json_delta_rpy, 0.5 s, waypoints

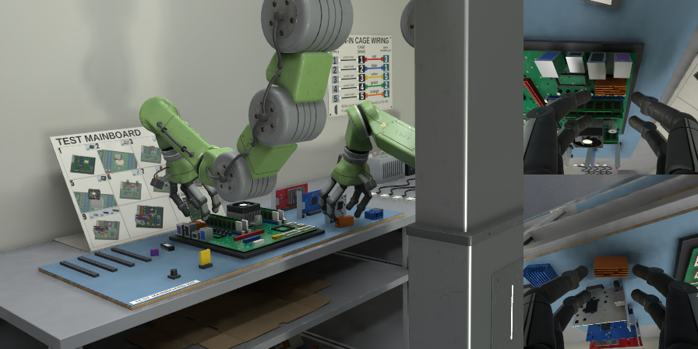R 360 -218 906, 37 -10 -92, 26 97 0, 56, tips 19 -36 146, 18 36 147, -18 36 147, -18 -36 147. L 554 76 938, 1 -38 -92, 100 1 0, 50, tips 18 33 146, 18 -33 147, -18 -33 146, -18 33 146. Base. Camera -613 968 1258, 72 -68 -16, -69 -72 -4

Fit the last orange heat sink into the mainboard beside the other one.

{"right": {"position": {"x": -0.1, "y": 0.8, "z": -5.1}, "rotation": {"roll": 0.0, "pitch": 0.0, "yaw": 0.1}, "grip": 0.39, "thumb": {"thumb_x": 0.0, "thumb_y": 5.0, "thumb_z": 0.0}, "index": {"index_x": 0.0, "index_y": -6.0, "index_z": 0.0}, "middle": {"middle_x": 0.0, "middle_y": -6.0, "middle_z": 0.0}, "ring": {"ring_x": 0.0, "ring_y": 6.0, "ring_z": 0.0}}, "left": {"position": {"x": 0.0, "y": -0.1, "z": 0.0}, "grip": 0.34, "thumb": {"thumb_x": 0.0, "thumb_y": -5.0, "thumb_z": 0.0}, "index": {"index_x": 0.0, "index_y": 6.0, "index_z": 0.0}, "middle": {"middle_x": 0.0, "middle_y": 5.0, "middle_z": 0.0}, "ring": {"ring_x": 0.0, "ring_y": -5.0, "ring_z": 0.0}}, "base": {"forward": 0.1, "left": 0.0, "turn_left": 0.0}}
